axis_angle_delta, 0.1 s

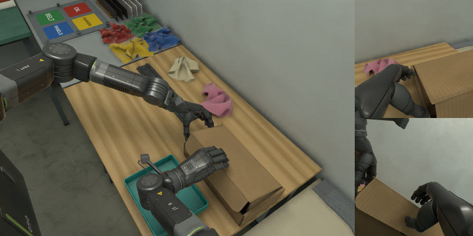R 531 -34 131, 72 -2 -70, 70 -1 72, 43, tips 15 17 124, 21 76 125, 4 76 125, -13 76 122, -28 79 109. L 591 113 84, 1 -48 -88, -100 -4 2, 92, tips 18 8 124, 22 -98 125, 4 -99 125, -13 -100 122, -27 -97 106. Base. Camera 204 -342 841, 36 55 -76, 84 -54 0

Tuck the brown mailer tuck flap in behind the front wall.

right position: 0.2 0.0 -0.1; rotation: 0.42 -0.89 -0.18 0.2; gripper: 4.2; thumb: 0.2 0.2 0.1; index: 0.0 0.0 0.0; middle: 0.0 0.0 0.0; ring: 0.0 0.0 0.0
left position: -0.2 -0.2 -1.2; rotation: 0.96 -0.26 0.03 0.7; gripper: 8.9; thumb: -0.4 -0.3 0.0; index: 0.0 0.0 0.0; middle: 0.0 0.0 0.0; ring: 0.0 0.0 0.0; little: -0.1 -0.2 -0.2
base: 0.0 0.0 0.0
